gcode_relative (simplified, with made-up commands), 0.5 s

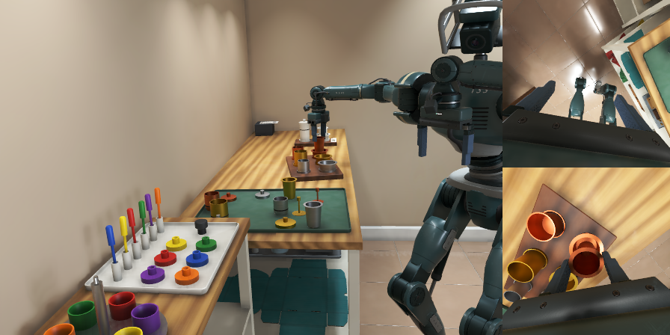R 25 -765 117, 1 -1 -100, -97 -25 -1, 58. L 391 143 252, 0 0 -100, 0 -100 0, 110. Base. Camera 1340 806 536, -50 -83 -26, -85 53 -7

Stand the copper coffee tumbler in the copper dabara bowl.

T1 G91 G1 X0.0 Y0.3 Z-21.2 A0.0 B0.0 C-0.5 S51.7
